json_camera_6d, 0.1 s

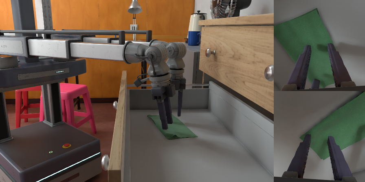R 104 110 822, 18 95 25, 48 -30 82, 34. L 140 85 930, -1 98 22, 100 2 -8, 34. Camera 922, 0 -97 -26
{"right": {"position": [0.104, 0.110, 0.822], "rotation": [-0.859, 0.032, 0.511, 0.479, -0.303, 0.824], "gripper": 0.034}, "left": {"position": [0.140, 0.085, 0.930], "rotation": [0.083, -0.214, 0.973, 0.997, 0.024, -0.079], "gripper": 0.034}}

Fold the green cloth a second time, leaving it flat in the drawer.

{"right": {"position": [0.103, 0.109, 0.829], "rotation": [-0.907, 0.055, 0.417, 0.382, -0.308, 0.871], "gripper": 0.034}, "left": {"position": [0.145, 0.086, 0.924], "rotation": [0.411, -0.170, 0.896, 0.911, 0.108, -0.397], "gripper": 0.034}}
